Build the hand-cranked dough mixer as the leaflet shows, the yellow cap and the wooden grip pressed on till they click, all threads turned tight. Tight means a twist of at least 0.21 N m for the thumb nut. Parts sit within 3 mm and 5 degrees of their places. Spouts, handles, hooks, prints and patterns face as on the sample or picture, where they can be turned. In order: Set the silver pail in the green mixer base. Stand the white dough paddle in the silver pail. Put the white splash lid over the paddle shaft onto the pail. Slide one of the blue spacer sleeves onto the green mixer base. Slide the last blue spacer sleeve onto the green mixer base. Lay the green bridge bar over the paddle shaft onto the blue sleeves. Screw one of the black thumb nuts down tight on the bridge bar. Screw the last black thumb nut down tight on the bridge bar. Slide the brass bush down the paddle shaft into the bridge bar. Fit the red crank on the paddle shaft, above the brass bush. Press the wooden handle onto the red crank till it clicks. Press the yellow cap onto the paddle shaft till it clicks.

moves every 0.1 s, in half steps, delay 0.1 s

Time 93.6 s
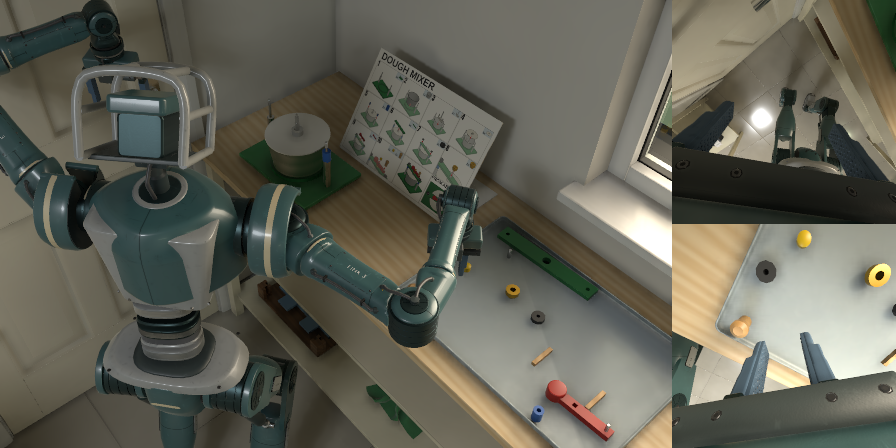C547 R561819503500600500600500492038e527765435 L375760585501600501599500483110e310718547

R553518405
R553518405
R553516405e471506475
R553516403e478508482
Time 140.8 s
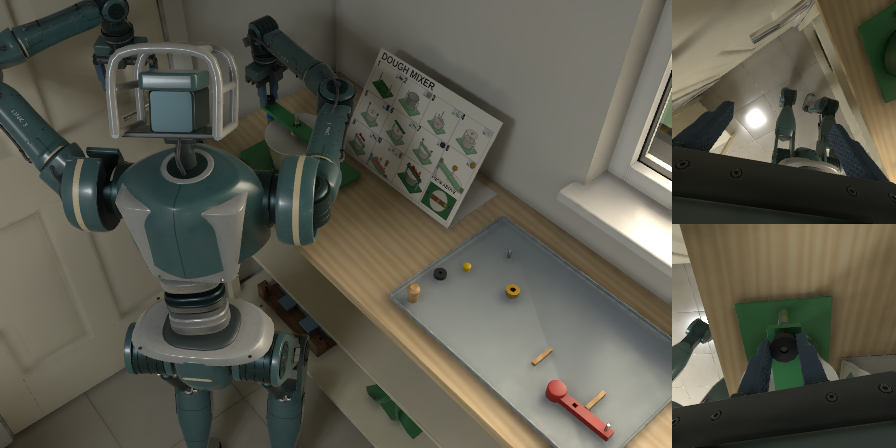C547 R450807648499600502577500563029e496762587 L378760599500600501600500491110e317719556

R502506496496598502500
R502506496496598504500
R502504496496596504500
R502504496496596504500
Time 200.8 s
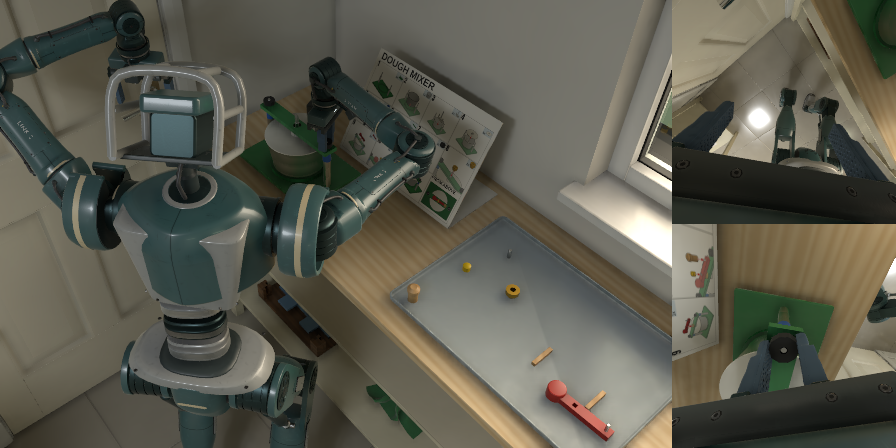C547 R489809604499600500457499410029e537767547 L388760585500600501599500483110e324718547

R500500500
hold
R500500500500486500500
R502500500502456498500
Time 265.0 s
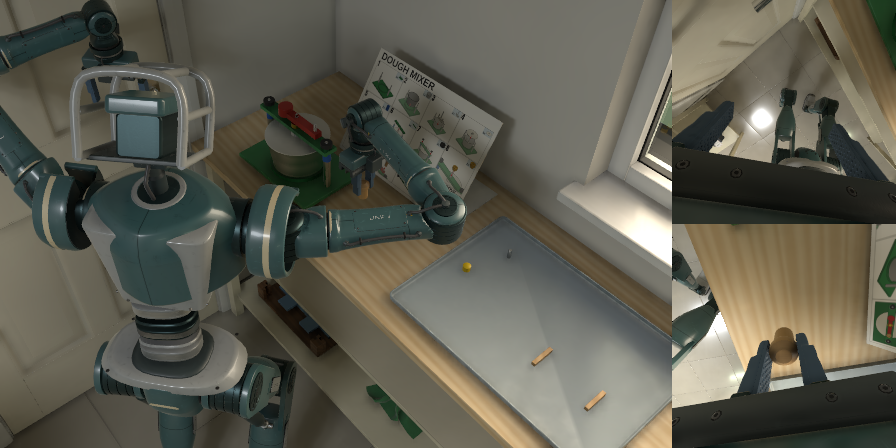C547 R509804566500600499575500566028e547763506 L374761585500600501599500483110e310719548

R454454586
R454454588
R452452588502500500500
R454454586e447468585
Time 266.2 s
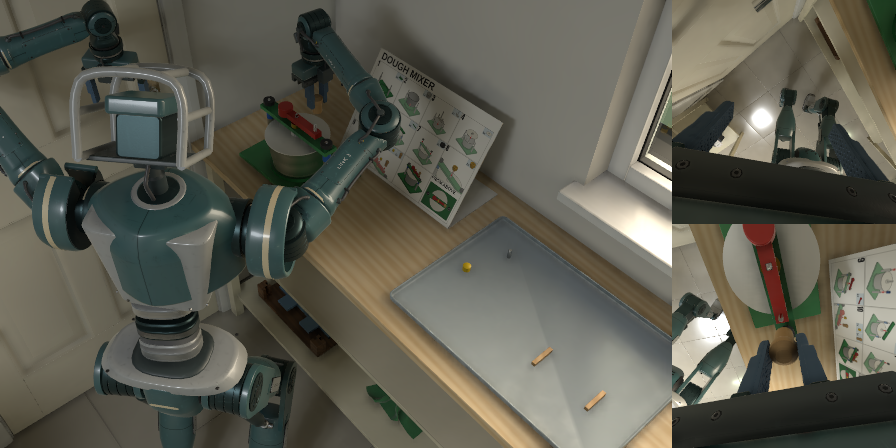C547 R483782612500600500575500566028e517748548 L374760585500600501598500483110e310719548

hold
hold
R500504500
R500508500
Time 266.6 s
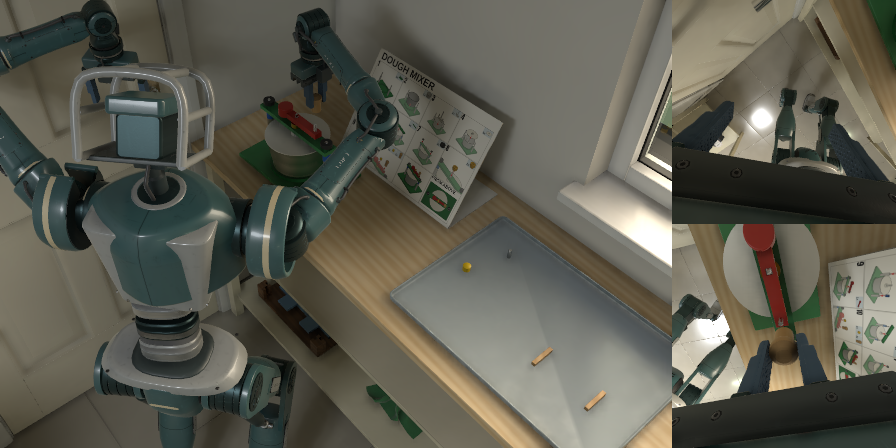C547 R483782612500600500575500566028e518748548 L374760585500600501598500483110e310719548

R500512498
R500512498
R498512498
R498512500
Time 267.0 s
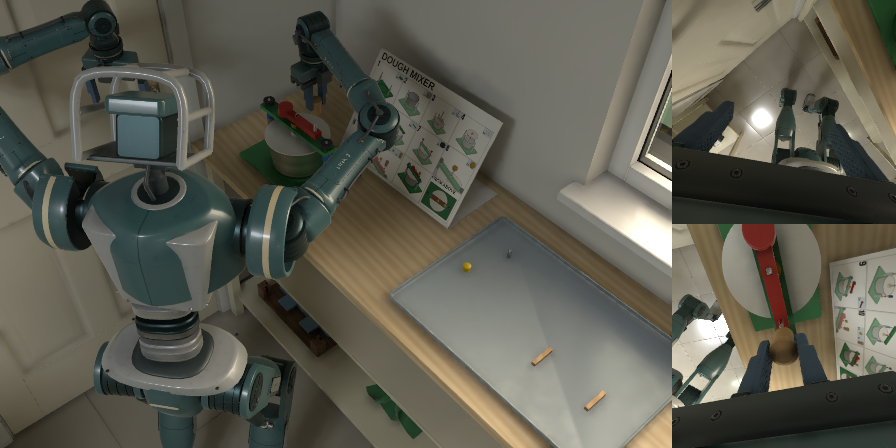C547 R483784612500600500575500566028e518749548 L374760585500600501599500483110e310719548

R500510500
R500510500
R500512498
R498512498
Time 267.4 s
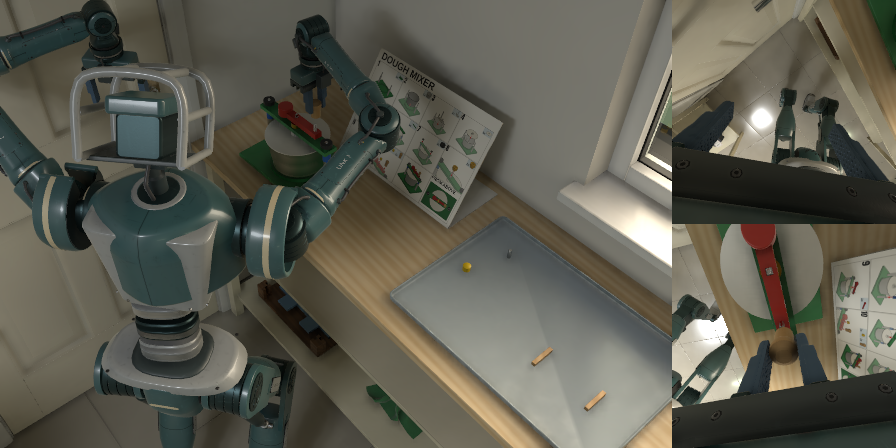C547 R483786612500600500575500566028e519750548 L374760585501600501599500483110e310719548

R498510500
R498510500498500500500
R498512498
R500512498
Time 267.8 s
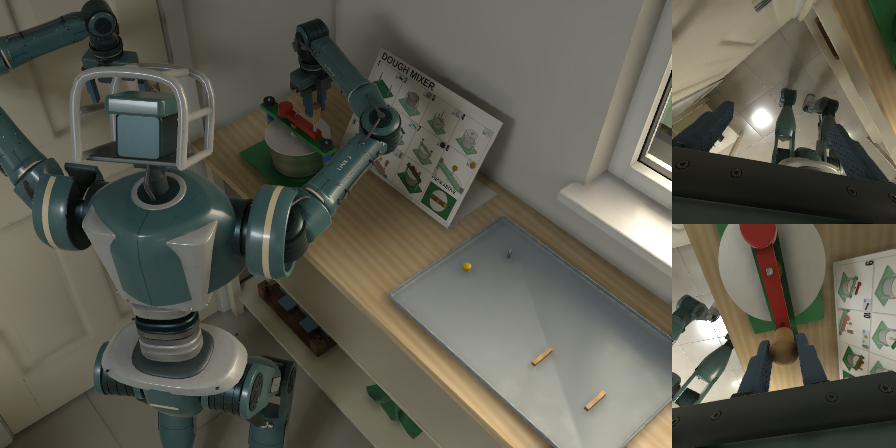C547 R482789611500600499575500566028e519751548 L374760585501600501599500483110e310719548

R500512500
R500512500
R498512500
R500510500
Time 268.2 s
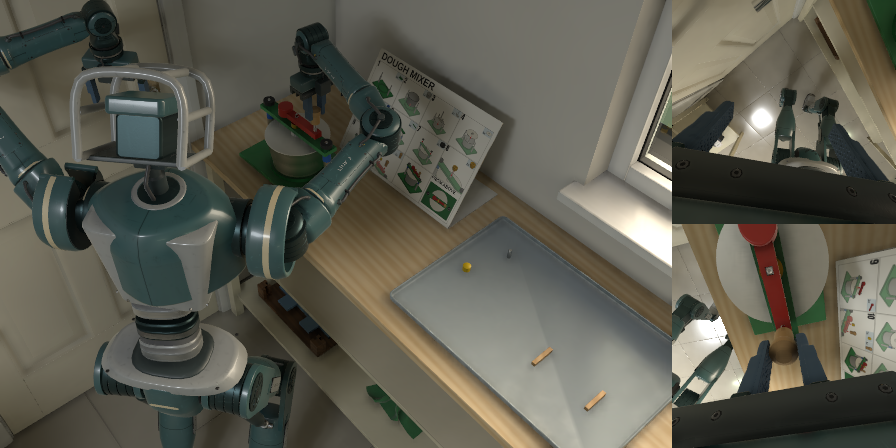C547 R482791611500600499575500566028e519752548 L374760585501600501598500483110e310719548

R500510500
R500512500
R500512500
R500512500
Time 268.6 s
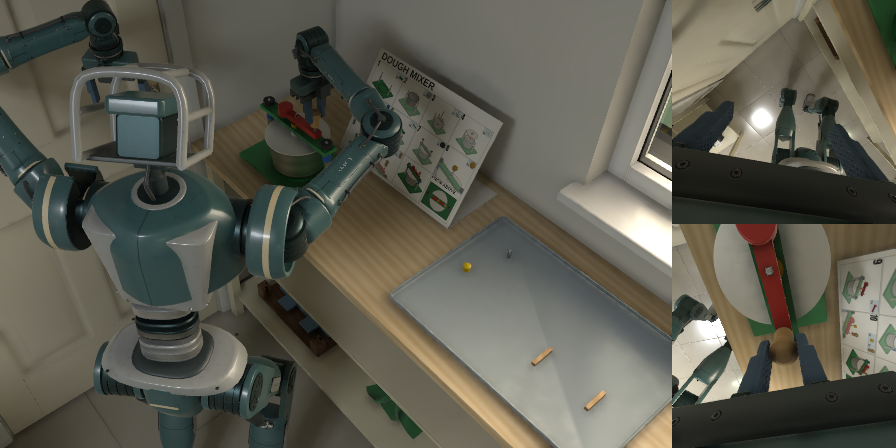C547 R482794611500600499575500566028e520754548 L374760585500600501598500483110e310719548

R500510500
R500510500
R500510500
R500512500
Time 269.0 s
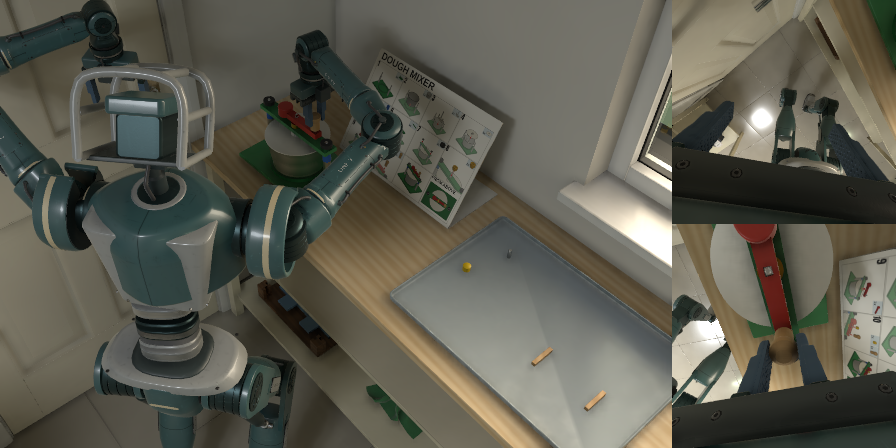C547 R482796611500600499575500566028e520755548 L374760585500600501598500483110e310719548

R500512500
R500512500
R500512500
R500514500
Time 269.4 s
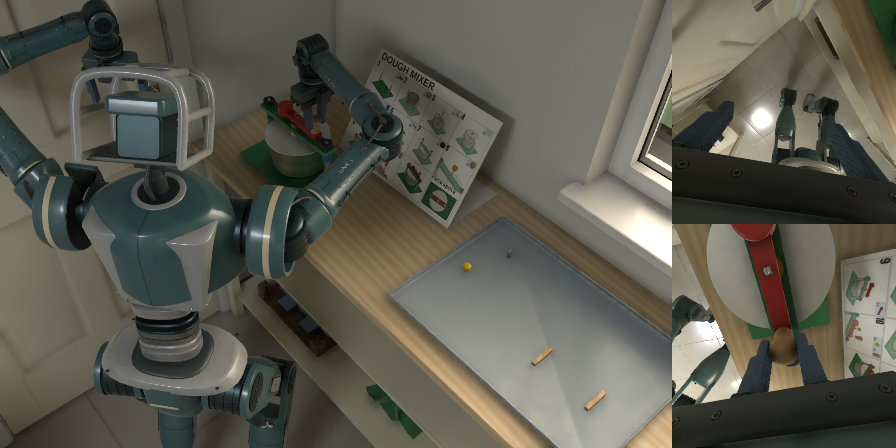C547 R482798611500600499575500566029e520756548 L374760585500600501598500483110e310719548

R500518502
R498520502
R498522502
R496526504
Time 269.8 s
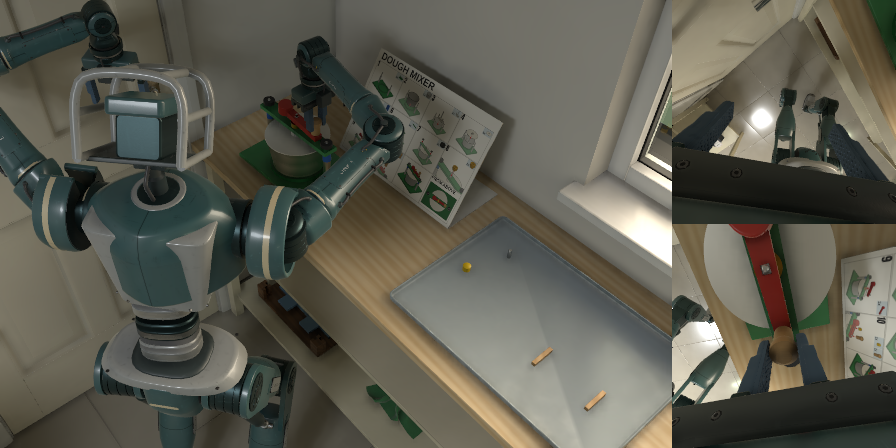C547 R483799611500600500575500566029e521756548 L374760585500600501598500483110e310719548

R496528504
R495530505
R495532507
R495534507
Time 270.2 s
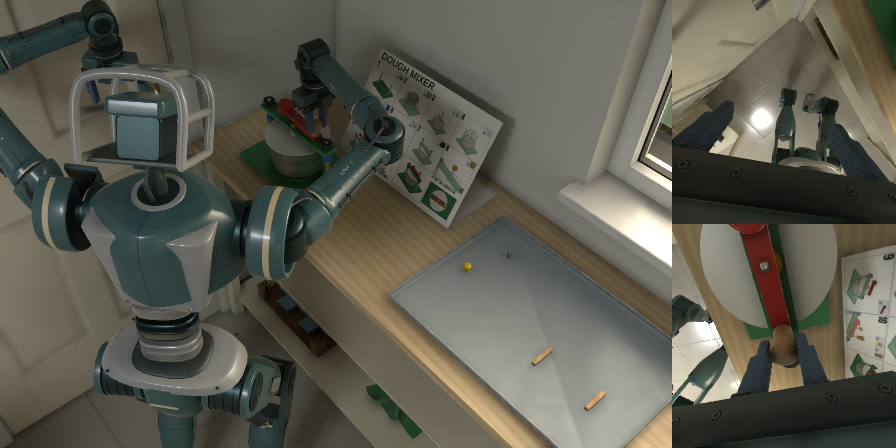C547 R483801610501600500575500566029e521757548 L374760585501600501598500483110e310719548

R495536505
R496538504
R496538504
hold
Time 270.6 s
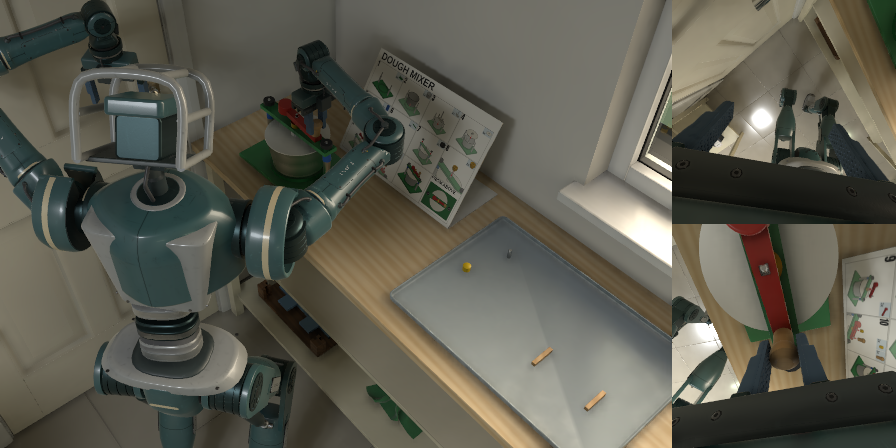C547 R483802611500600500575499566029e521757548 L374760585501600501599500483110e310719548

hold
R496530504
R496522504
R496514504
R496506502
R496500502
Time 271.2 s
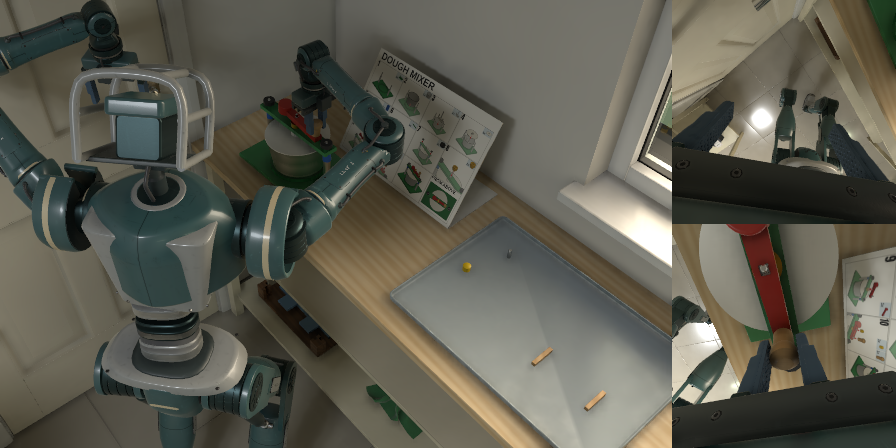C547 R483801611501600499575500566029e521757548 L374760585500600501599500483110e310719548

R496494502
R496488502
R498484502500500500514
hold
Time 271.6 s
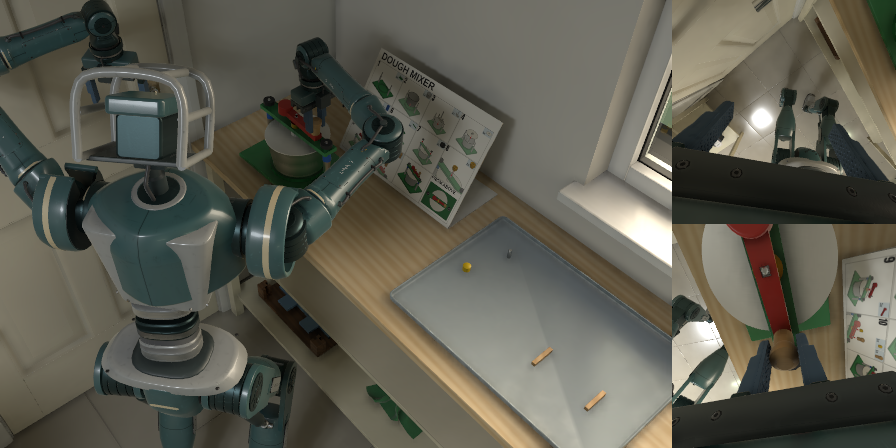C547 R482800611501600499575500566029e520756548 L374760585500600501599500483110e310719548

R500494500
hold
R500500500
hold
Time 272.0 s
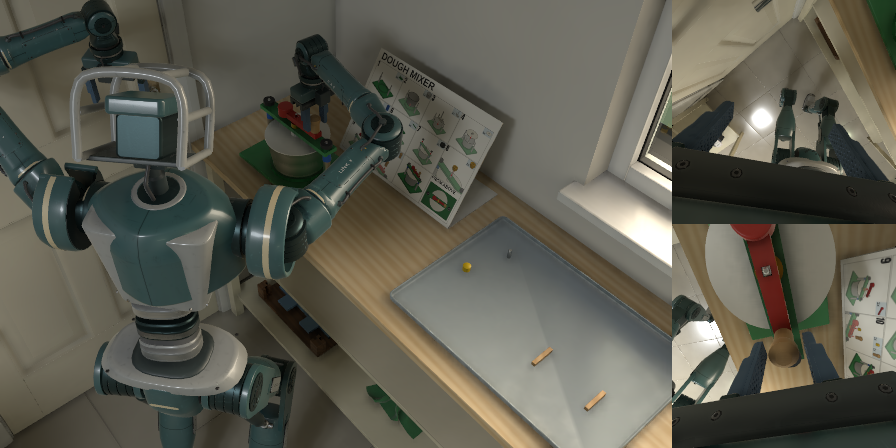C547 R482798611501600499575500566043e520756548 L374760585500600501598500483110e310719548

hold
R500480500
R500458500
R502446498
R507450493
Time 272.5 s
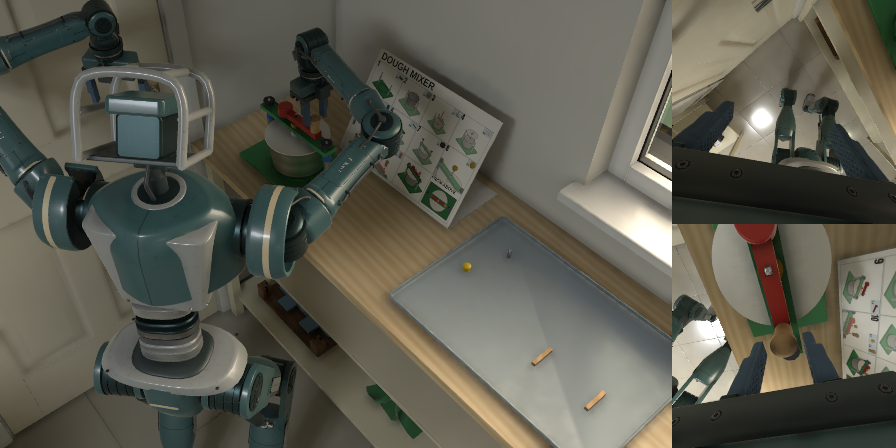C547 R482791611501600499575500566043e519753548 L374760585501600501599500483110e310719548

R520468484
R535490470
R549514456
R560528447500500502493
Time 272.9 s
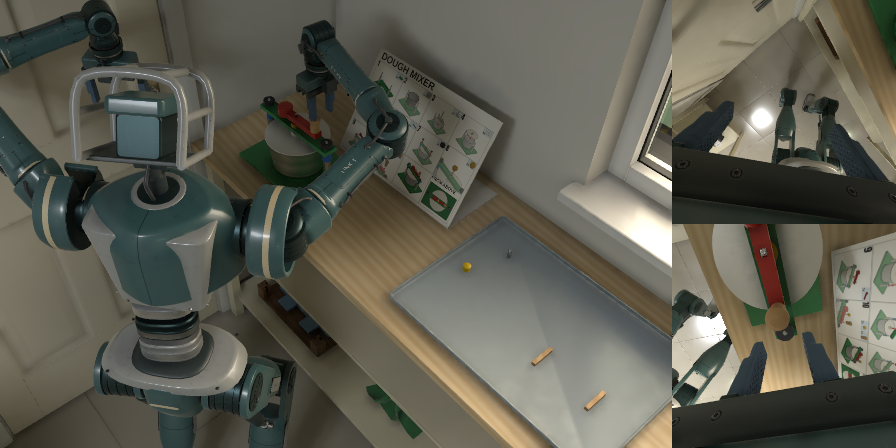C547 R489788605501600499575500566043e526752542 L374760585501600501598500483110e310719548

R568538442e560518431
R571540437500500500500
R573540435
R575542435
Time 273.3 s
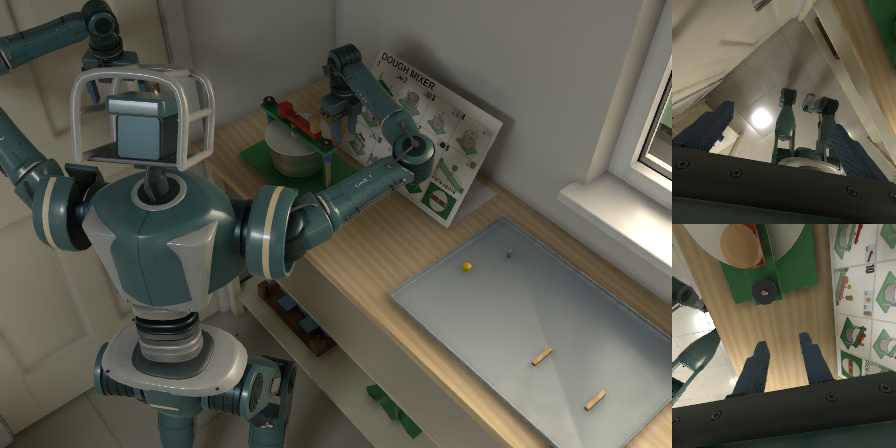C547 R504796592500600500575500566036e538757527 L374760585501600501598500483110e310719547

R575544433
R575542433
R575540435
R575542435
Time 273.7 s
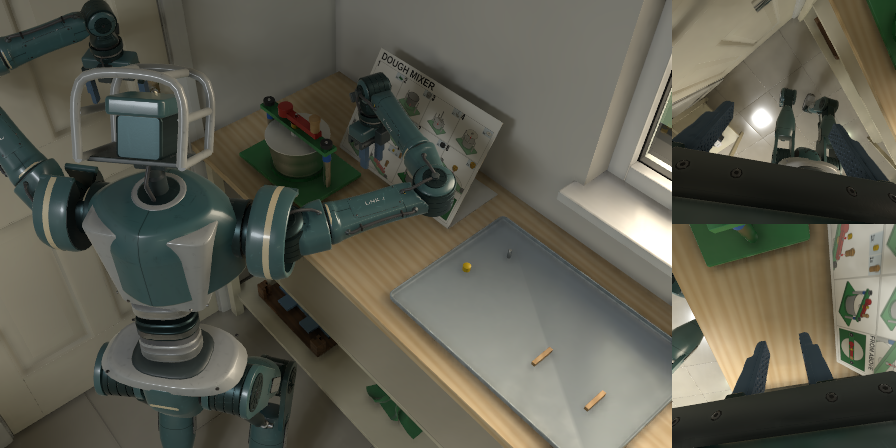C547 R519804580500600500575500566036e545761513 L374760585501600501598500483110e310719547

R575542435
R573542435
R575542433
R575542433
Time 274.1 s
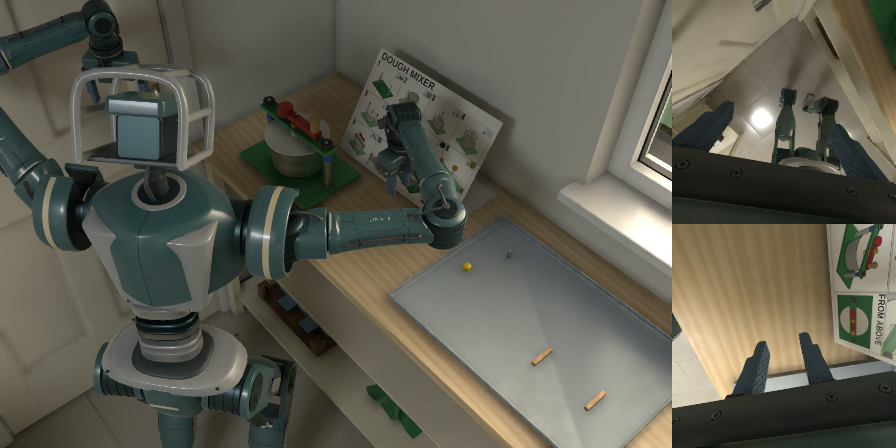C547 R537815564500600500575500566036e549766490 L374760585501600501599500483110e310719547

R573542435
R573540435
R575540433
R575542433
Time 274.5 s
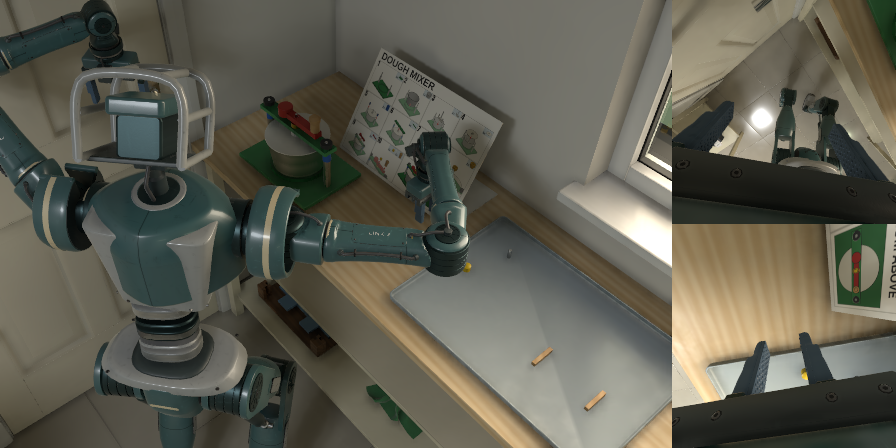C547 R553824550500600500575501566036e547767475 L374760585501600501599500483110e310719547

R573542437
R569540440
R562536444e490504467 Le498500500
R551534454
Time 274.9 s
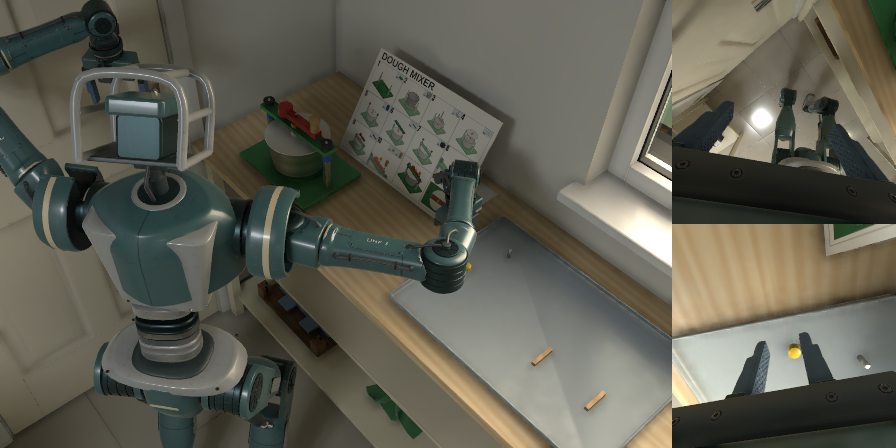C547 R568832537499600500575501566036e545767467 L374760585501600501598500483110e310719548

R535530472
R520528482
R509516491
R502506498
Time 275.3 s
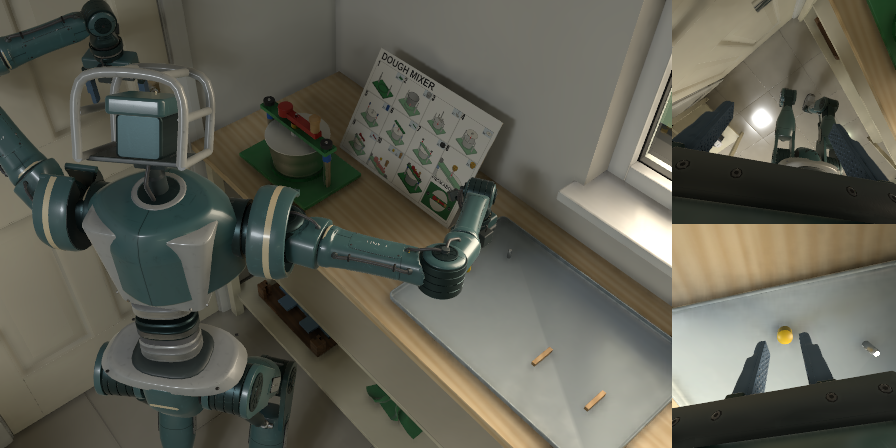C547 R573838533499600500575501566036e545767465 L374760585501600501599500483110e310719548

hold
hold
hold
R500504502
R500510502
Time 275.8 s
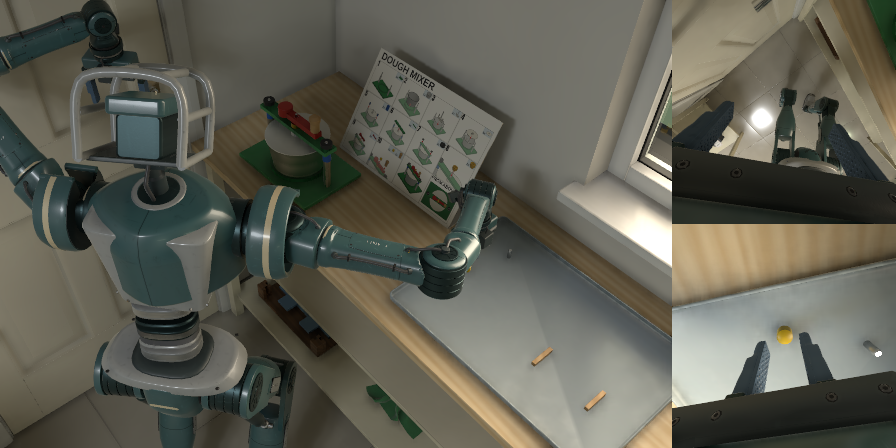C547 R573838533500600500575500566036e545767466 L374760585500600501599500483110e310719548

R500512500
R500512500502500498500
R498512502
R498512500
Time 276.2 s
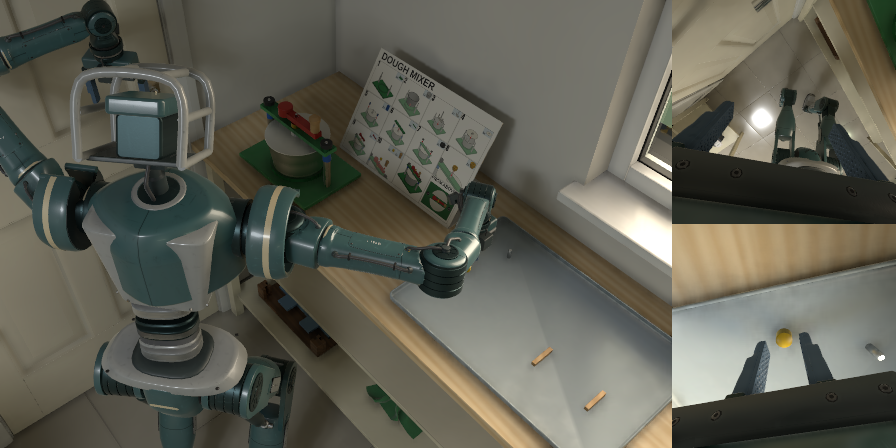C547 R573840533500600500575500566036e545767466 L374760585500600501599500483110e310719548

R500510500
R502510500
R500512500
R500512502
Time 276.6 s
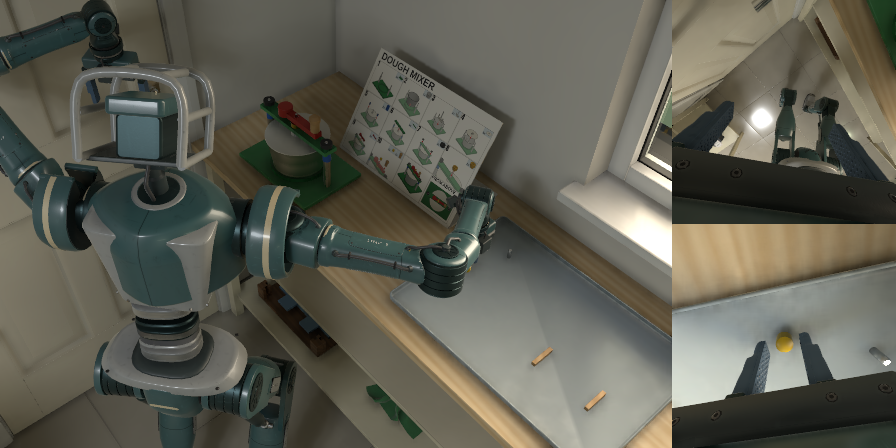C547 R573843533500600501575499566036e545767466 L374760585500600501598500483110e310719548

R500512500
hold
hold
R500500500500500500465
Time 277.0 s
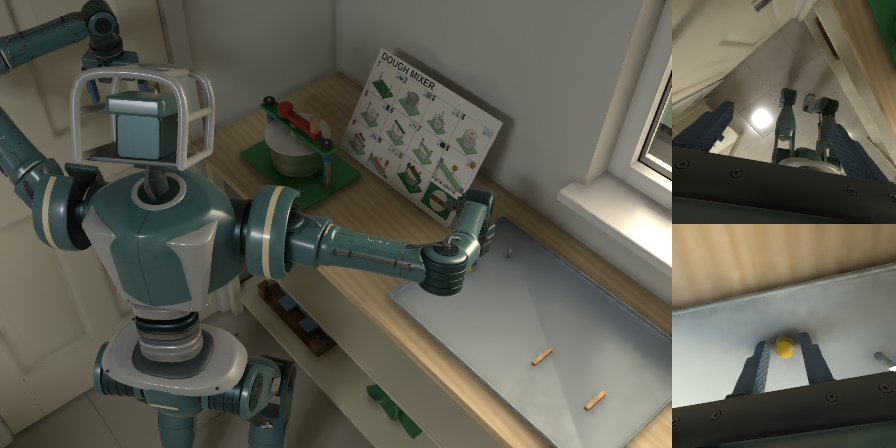C547 R573845533500600501575499566036e545767467 L374760585500600501598500483110e310719548

hold
hold
hold
hold
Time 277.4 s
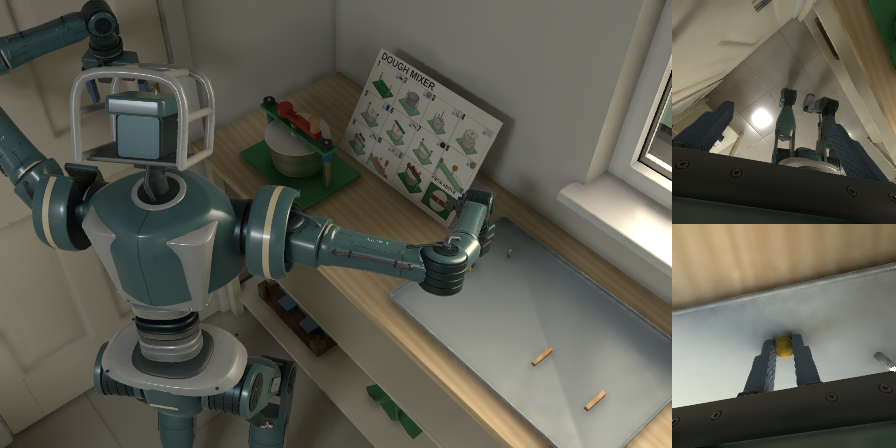C547 R573845533500600501575499566019e545767467 L374760585500600501599500483110e310719548

hold
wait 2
R496482504
R489462509
R474452523
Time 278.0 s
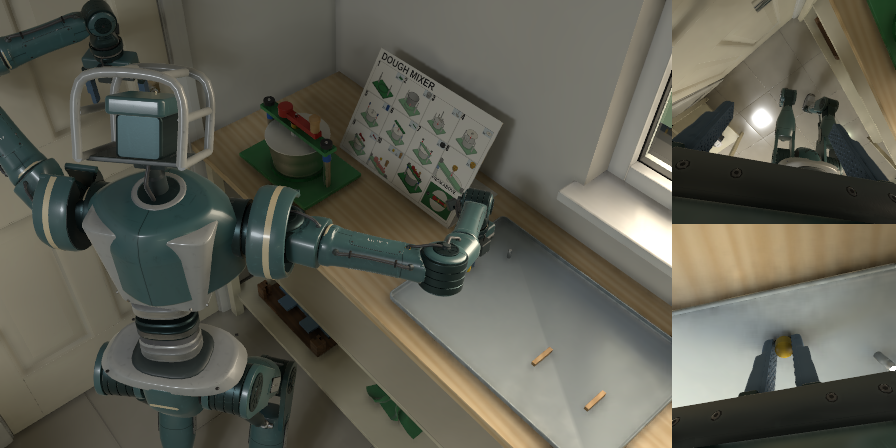C547 R573842534500600501575499566019e545767466 L374760585500600501599500483110e310719548

R458452539
R442452555
R435454562
R429456565
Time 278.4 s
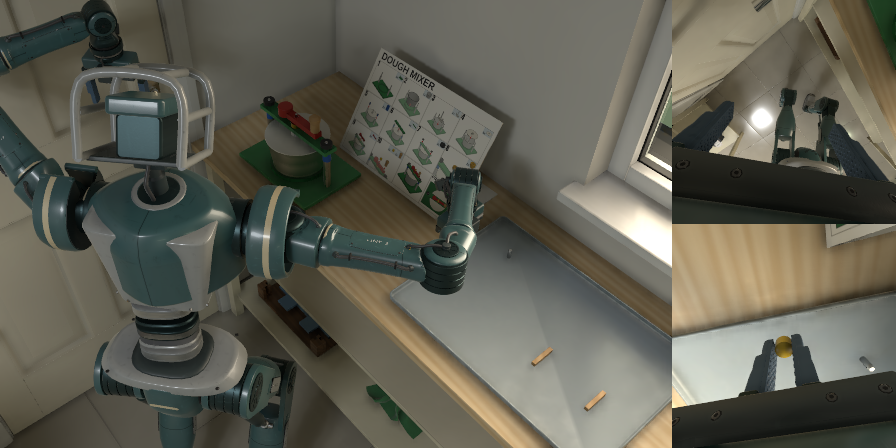C547 R563832543501600501575499566019e546766471 L374760585500600501599500483110e310719548

R429456565
R429456567500500502500
R429456567
R429456565
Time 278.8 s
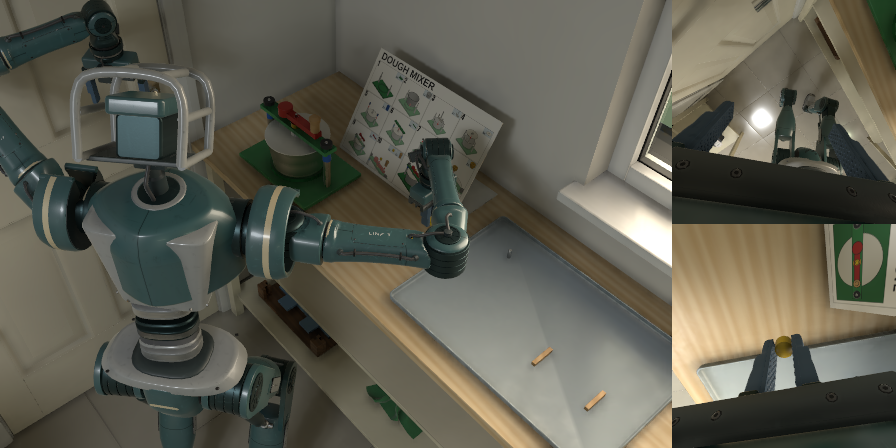C547 R547822556500600500575500566019e548766483 L374760585500600501599500483110e310719548

R429456565e502488570 Le500500500
R431456564
R431454566
R431456562
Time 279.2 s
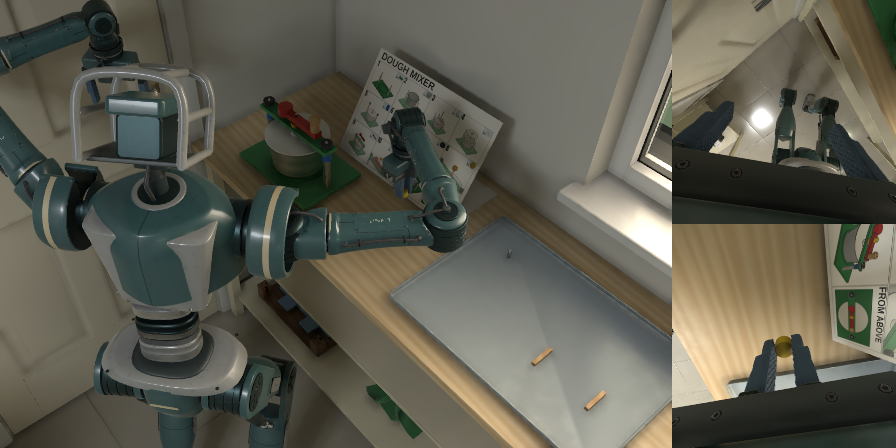C547 R534814569501600500575499566019e548764495 L374760585500600501598500483110e310719548

R431456564
R429456565
R429456565
R429454565
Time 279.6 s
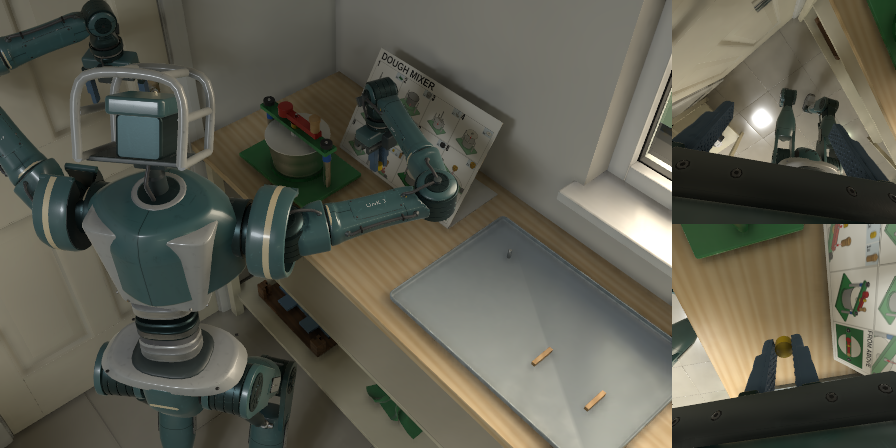C547 R517803584501600500575500566019e543760517 L374760585500600501599500483110e310719548

R431456564
R431456564e456470574
R429456565
R431458562
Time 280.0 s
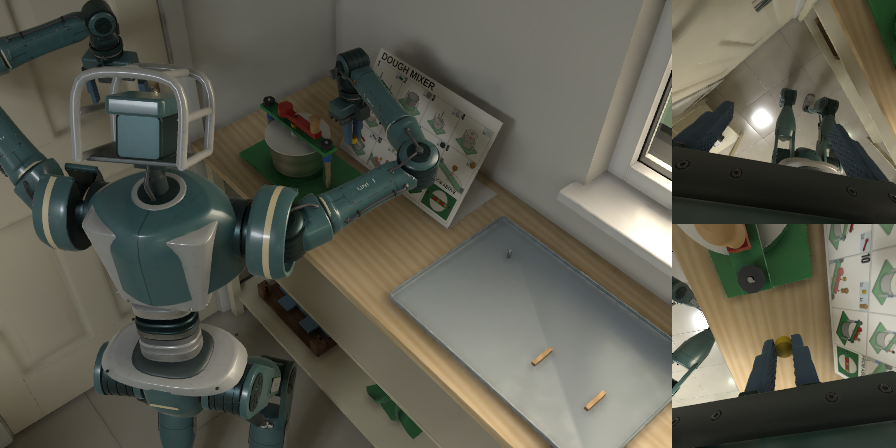C547 R504794596501600500575500566019e536756530 L374760585500600501599500483110e310719548

R433462562
R436474560
R438488558
R435498562
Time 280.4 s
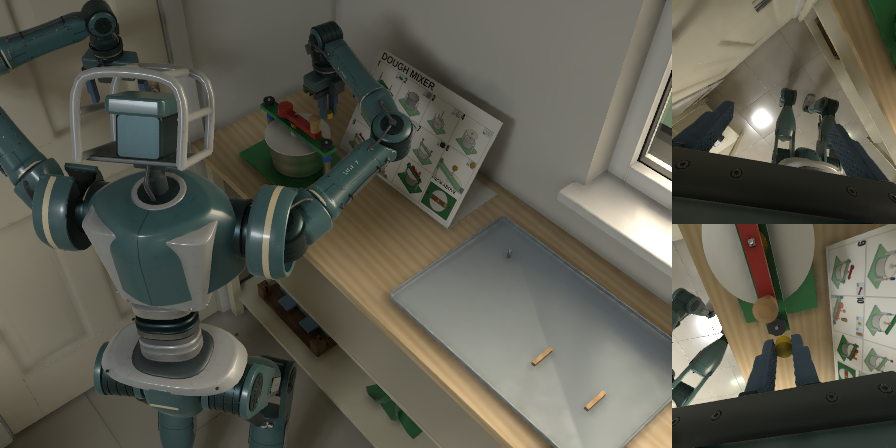C547 R487786610501600500575500566019e519750548 L374760585500600501599500483110e310719548

R433506562
R438514556
R449522546
R467528532
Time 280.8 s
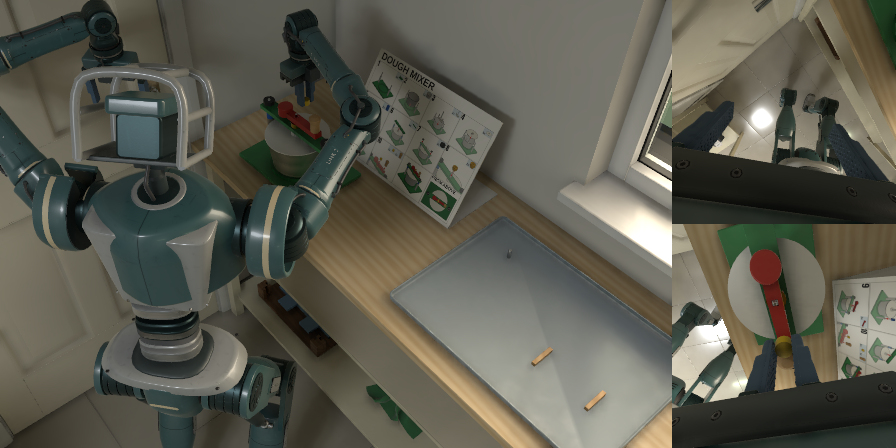C547 R473788622501600500575500566019e504750558 L374760585500600501599500483110e310719548

R482526518
R493516507
hold
hold
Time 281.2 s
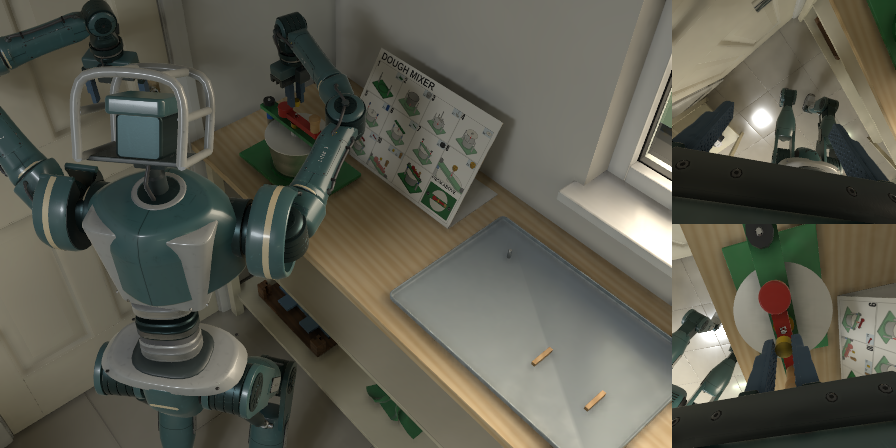C547 R470792626501600500575500566019e501752559 L374760585500600501598500483110e310719548

hold
R500500500
R500504500
R500510500
R500512500
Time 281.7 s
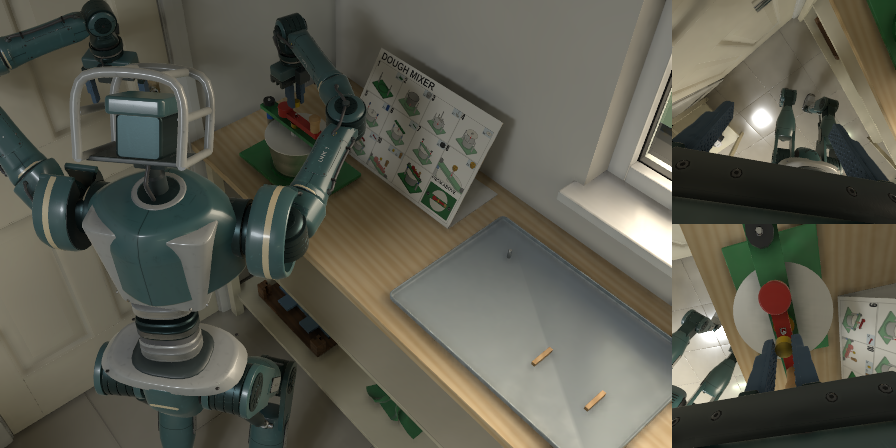C547 R470793626501600500575500566019e501752559 L374760585501600501599500483110e310719548

R500510500
R500510500
R500512500
R500512500
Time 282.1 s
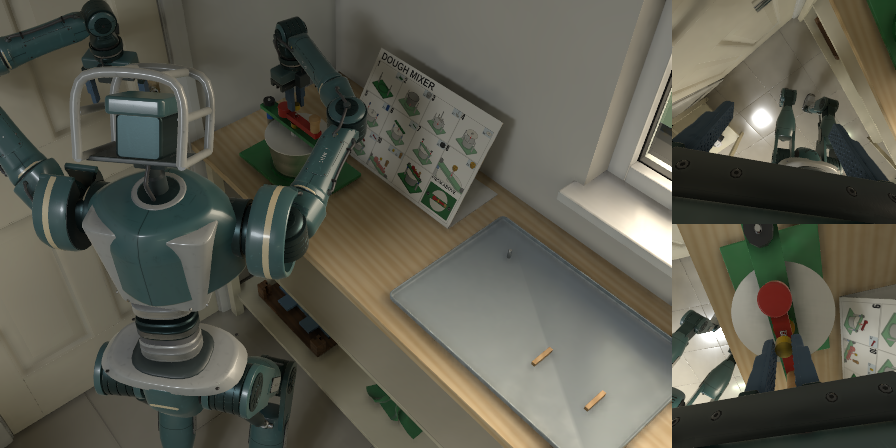C547 R470796626500600500575500566019e502754559 L374760585501600501599500483110e310719548

R500512500
R500512500
R500510502
R500510502
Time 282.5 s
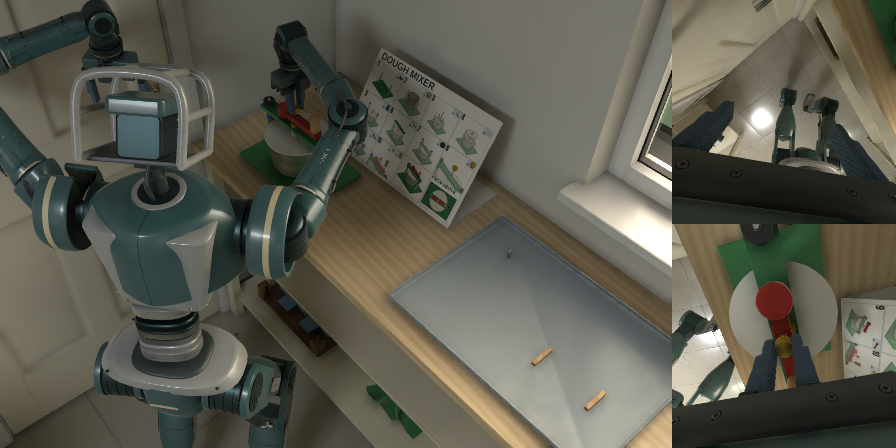C547 R470798626501600500575500566019e502755559 L374760585501600501599500483110e310719548

R500512500
R500512500
R500510500
R500510500
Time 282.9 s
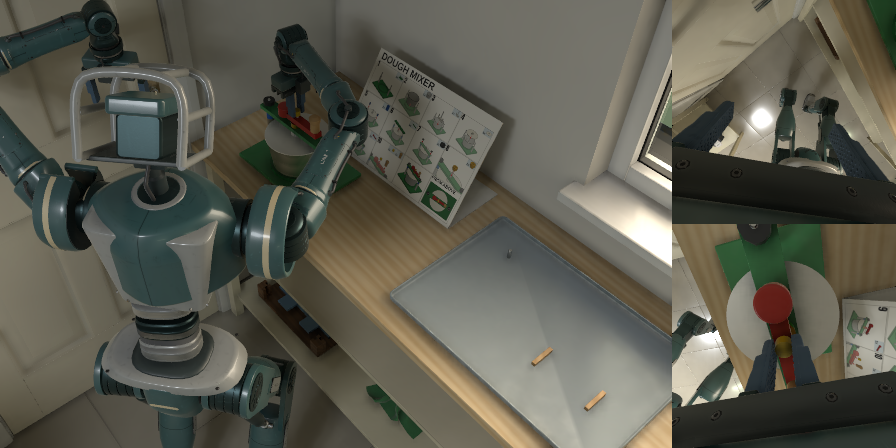C547 R470801626501600500575500566019e503756559 L374760585500600501599500483110e310719548

R500512500
R500512500
R500500500
hold
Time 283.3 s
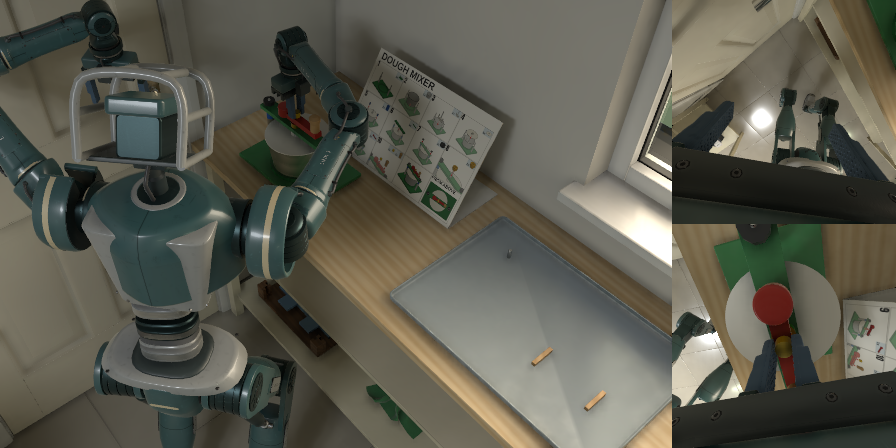C547 R470801626501600500575499566019e503756559 L374760585501600501598500483110e310719548

hold
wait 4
R500504498
R500508498
R500512500
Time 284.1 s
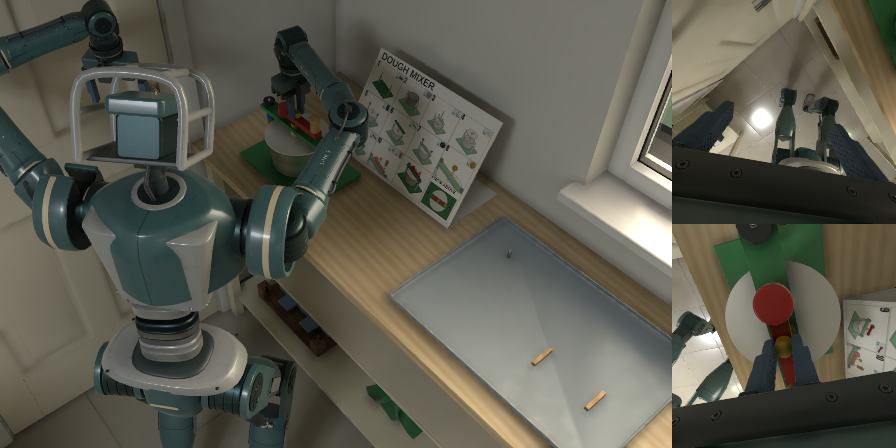C547 R470801626501600500575499566019e503756559 L374760585501600501599500483110e310719548

R500516500
R500520500
R502524500
R502528500
R502532500
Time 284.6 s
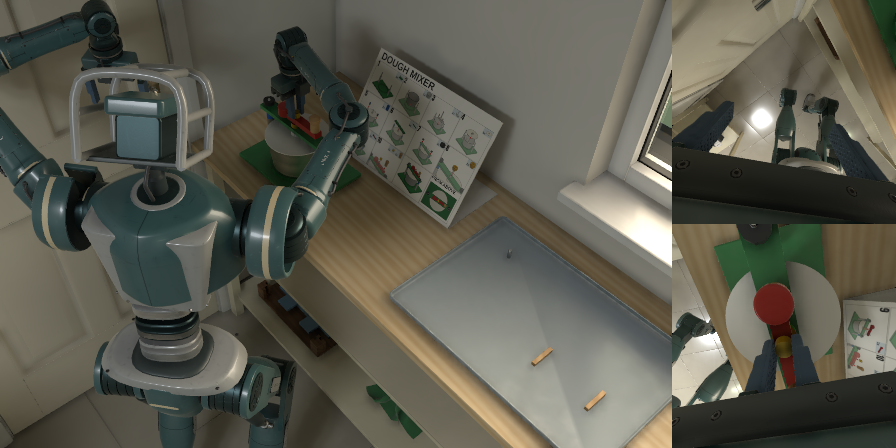C547 R469802626500600501575499566019e503757559 L374760585501600501598500483110e310719548

R502536500
R502538500
hold
hold
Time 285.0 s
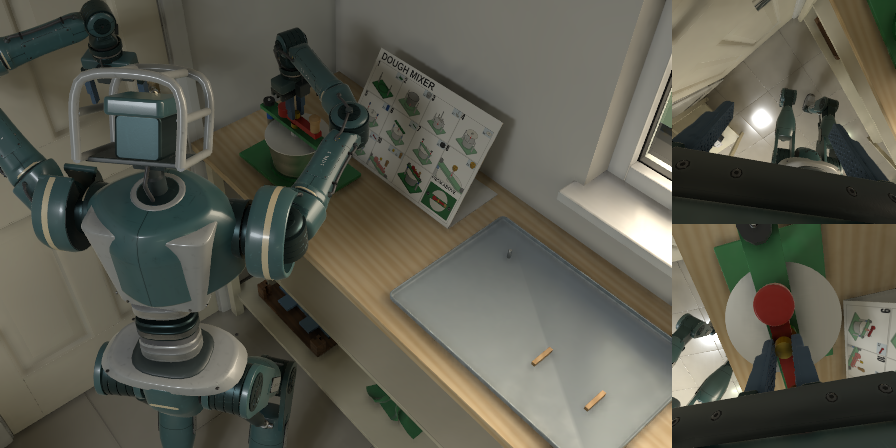C547 R469802626500600502575499566019e503757559 L374760585501600501598500483110e310719548

R502534500
hold
R502530500
R502524500
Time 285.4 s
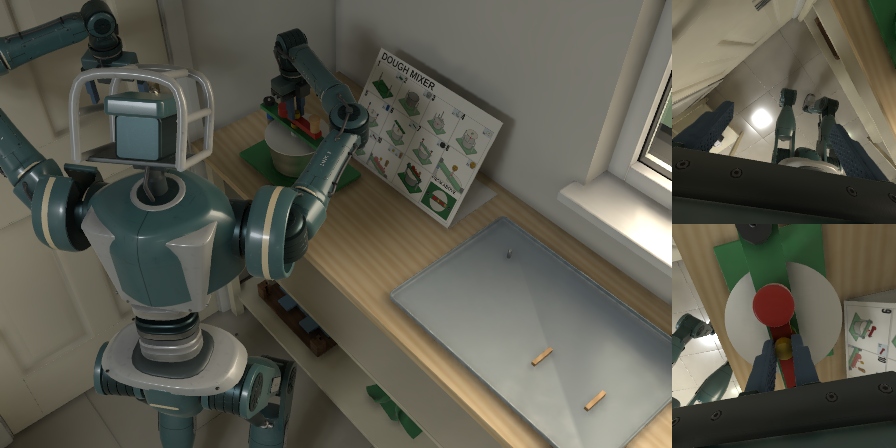C547 R469803626500600501575499566019e503757559 L374760585501600501599500483110e310719548

R502520500
R502514500
R502508500498500498514
hold
hold
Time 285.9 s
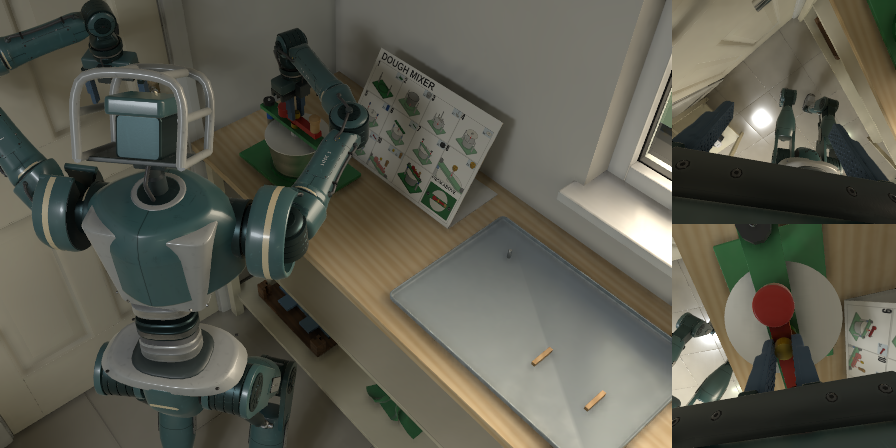C547 R470803626501600501575499566023e503757559 L374760585501600501599500483110e310719548

hold
hold
hold
R500496500
R500480500
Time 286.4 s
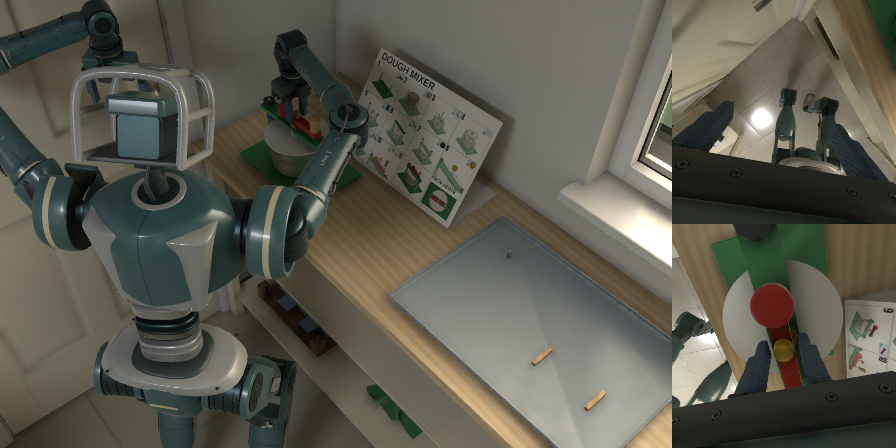C547 R470804626501600500575499566033e503757559 L374760585500600501598500483110e310719548

R500460500
R502446498
R505440491500500500540
R517446474500500500540
